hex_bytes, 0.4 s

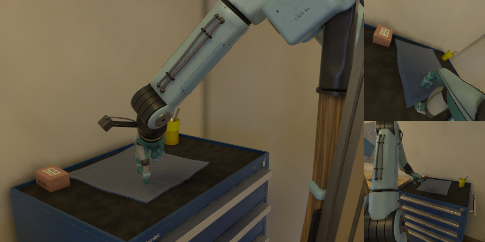R -100 376 891, 0 100 5, -20 -5 98, 42, tips 15 18 124, 24 75 125, 6 76 125, -10 41 66, -21 39 59. Camera 449, 0 26 97, 100 1 0

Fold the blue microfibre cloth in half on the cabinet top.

8097E48098188248008E7800800800800800800800800800800800800800800800
